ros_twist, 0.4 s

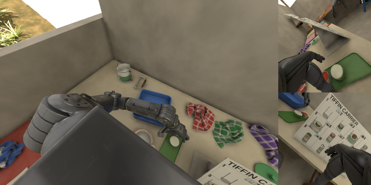R 60 -401 917, 0 0 -100, 100 0 0, 81, tips 13 -10 103, 18 89 104, 3 90 105, -11 90 102, -24 88 86. L 303 -67 919, 0 1 -100, -16 99 1, 81, tips 13 11 103, 20 -89 104, 5 -90 105, -8 -34 55, -18 -32 50. Base. Head 35 55. Camera 111 39 1475, 47 33 -82, 57 -82 0

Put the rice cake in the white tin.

right_twist: {linear: {x: 0.000, y: 0.000, z: 0.000}, angular: {x: 0.00, y: 0.00, z: 0.00}}
right_gripper: {position: 0.081}
right_thumb: {thumb_x: 0.000, thumb_y: 0.000, thumb_z: 0.000}
right_index: {index_x: 0.000, index_y: 0.000, index_z: 0.000}
right_middle: {middle_x: 0.000, middle_y: 0.000, middle_z: 0.000}
right_ring: {ring_x: 0.000, ring_y: 0.000, ring_z: 0.000}
right_little: {little_x: 0.000, little_y: 0.000, little_z: 0.000}
left_twist: {linear: {x: -0.006, y: -0.026, z: -0.004}, angular: {x: 0.02, y: 0.00, z: -0.04}}
left_gripper: {position: 0.081}
left_thumb: {thumb_x: 0.000, thumb_y: 0.000, thumb_z: 0.000}
left_index: {index_x: 0.000, index_y: 0.000, index_z: 0.000}
left_middle: {middle_x: 0.000, middle_y: 0.000, middle_z: 0.000}
left_ring: {ring_x: 0.000, ring_y: 0.000, ring_z: 0.000}
left_little: {little_x: 0.000, little_y: 0.000, little_z: 0.000}
cmd_vel: {linear: {x: 0.000, y: 0.000}, angular: {z: 0.000}}
head: {pan: 0.00, tilt: 0.00}
